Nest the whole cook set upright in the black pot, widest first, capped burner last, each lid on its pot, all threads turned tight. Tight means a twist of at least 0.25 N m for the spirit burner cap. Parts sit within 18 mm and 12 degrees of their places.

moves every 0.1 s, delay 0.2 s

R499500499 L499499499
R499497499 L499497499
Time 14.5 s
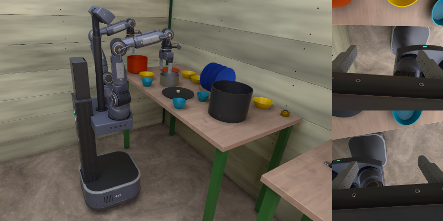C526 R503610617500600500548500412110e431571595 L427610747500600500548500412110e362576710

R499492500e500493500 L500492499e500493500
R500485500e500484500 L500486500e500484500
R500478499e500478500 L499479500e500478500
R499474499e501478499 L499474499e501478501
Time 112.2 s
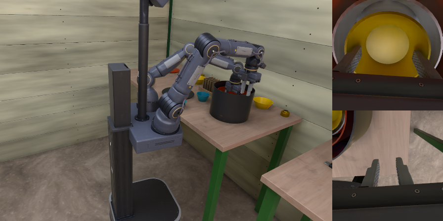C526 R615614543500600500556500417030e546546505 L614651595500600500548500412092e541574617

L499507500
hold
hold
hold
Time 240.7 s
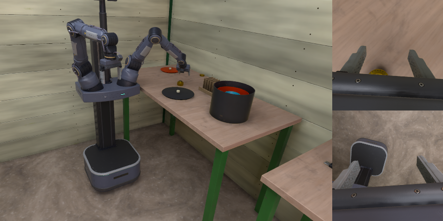C526 R427614563500600500438500422105e366550612 L549650743521574564595500468076e483561670

L537498552500505500500
L537501553500505500500
L538504553500505499500
L537506551500505499500
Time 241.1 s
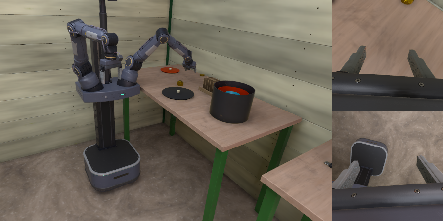C526 R427614563500600500438500422105e366550612 L565648764526573563592501462076e496564688

L537508551500506499500
L537511551499506500500
L536514550499505500500
L534520545500505499500
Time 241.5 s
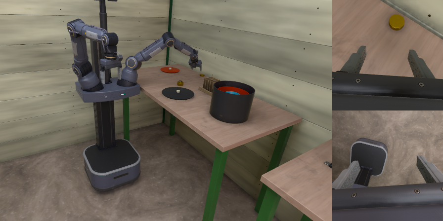C526 R427614563500600500438500422105e366550612 L581650786530573561589500455076e507574707

L529524539500504499500
L520523528499503499500
L511518516499502499500
L505511506
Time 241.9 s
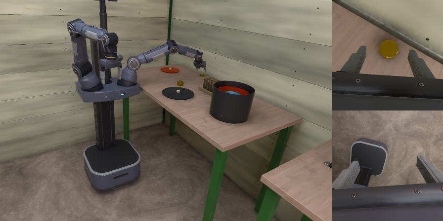C526 R427614563500600500438500422105e366550612 L595657805534573559587501450076e514592727

hold
hold
hold
hold
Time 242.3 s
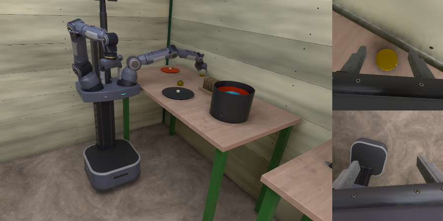C526 R427614563500600500438500422105e366550612 L599661810535573558586500448076e515601732

hold
L498504500500500500491
L498509499
L498515499
L499517500
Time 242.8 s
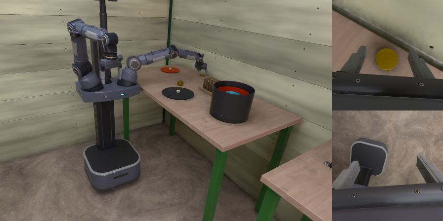C526 R427614563500600500438500422105e366550612 L599662810535573558586500448076e515601732

L498514500
L498508500
L499502500
hold
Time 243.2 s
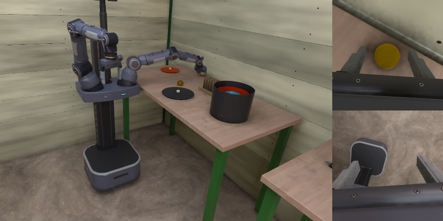C526 R427614563500600500438500422105e366550612 L599669810535573558586500448076e516604732

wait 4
L498499500500500500460
L498499500500500500460
L498499500500500500460
hold
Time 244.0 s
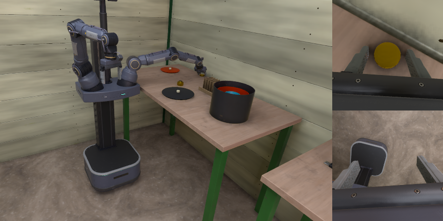C526 R427614563500600500438500422105e366550612 L599670810535573558586500448067e516605732

L499498500500500500460
L499498500500500500490
L499497501500500500490
L498494501500500500490
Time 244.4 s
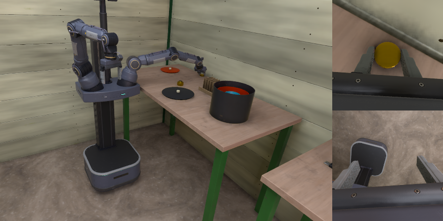C526 R427614563500600500438500422105e366550612 L599670809535573558586500448046e516605732

L495485498
L490474494500497499500
L480467487500493500500
L467468480500489500500
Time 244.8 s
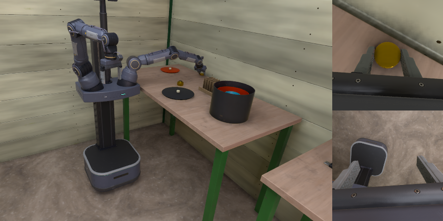C526 R427614563500600500438500422105e366550612 L598666809535573558586500449046e516603732

L456473473500486500500
L448481469500483500500
L443491466500481501500
L442499465500481501500
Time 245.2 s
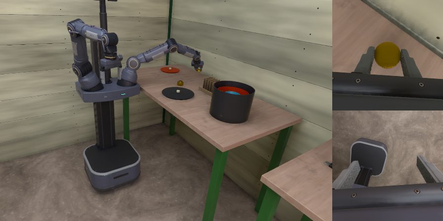C526 R427614563500600500438500422105e366550612 L584655800526573563593499463046e513586719

L446508467500482500500
L453516471500484500500
L464521478500488501500
L476520486500492501500
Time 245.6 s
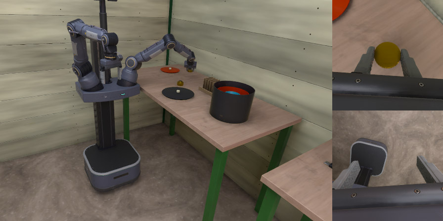C526 R427614563500600500438500422105e366550612 L562656786509573567599499487046e507575700

L488512494500496500500
L495505497500498500500
hold
L499499500
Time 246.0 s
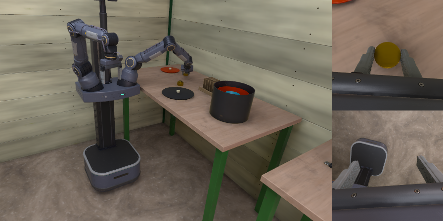C526 R427614563500600500438500422105e366550612 L553663781502573568600500498046e508577692

hold
L498501501
L498503500
L499507500
L499511500
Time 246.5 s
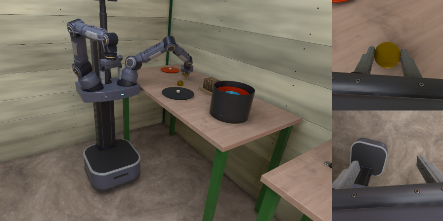C526 R427614563500600500438500422105e366550612 L553663781501573568600500498046e508578692

L499513501
L498512501
L498508501
L499504500
